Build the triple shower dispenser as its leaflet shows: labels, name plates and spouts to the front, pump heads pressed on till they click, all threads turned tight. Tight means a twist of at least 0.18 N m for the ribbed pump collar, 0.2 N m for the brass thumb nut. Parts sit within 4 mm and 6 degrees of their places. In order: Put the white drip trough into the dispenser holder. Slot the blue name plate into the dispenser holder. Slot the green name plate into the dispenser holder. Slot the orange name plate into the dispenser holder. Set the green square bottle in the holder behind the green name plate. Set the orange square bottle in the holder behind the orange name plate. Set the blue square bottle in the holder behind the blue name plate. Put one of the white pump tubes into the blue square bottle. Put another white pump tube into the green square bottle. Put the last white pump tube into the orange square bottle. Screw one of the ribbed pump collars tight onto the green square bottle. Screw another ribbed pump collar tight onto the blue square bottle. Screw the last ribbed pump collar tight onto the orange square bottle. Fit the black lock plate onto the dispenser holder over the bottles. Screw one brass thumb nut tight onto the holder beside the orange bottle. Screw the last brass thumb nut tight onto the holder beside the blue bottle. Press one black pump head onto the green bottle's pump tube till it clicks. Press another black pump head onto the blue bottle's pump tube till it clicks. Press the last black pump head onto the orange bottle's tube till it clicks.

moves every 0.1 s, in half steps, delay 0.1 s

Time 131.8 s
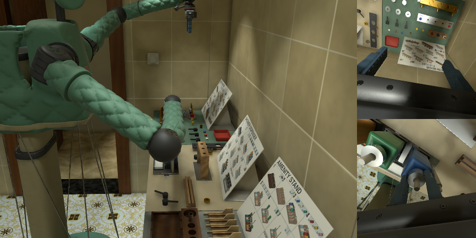C521 R491672617499600500566500424032e483614491 L516545765500600500496500600110e395520793

R498498498500618498500
R498498498500620500500
R498498498500620500500
R498498498500618500500
R498498498500614500500
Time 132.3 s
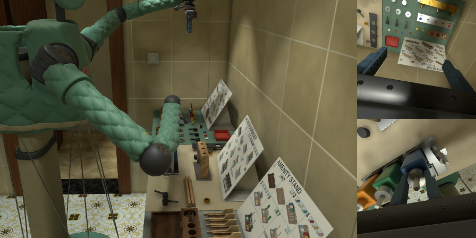C521 R491673617500600500466500406032e475629492 L516544765500600500496500600110e395520793

R498498498500606500500
R498498498500590500500
R498498498500554498500e489522517
hold
R498500498500504500500
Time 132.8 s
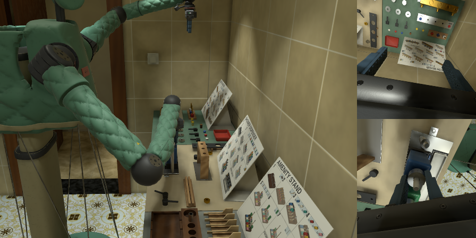C521 R491672617500600500413500451032e468640494 L516544765500600500496500600110e395520793

hold
R498500498500504500500
R498500498500520500500
R498500498500536500500
R498498498500528500500
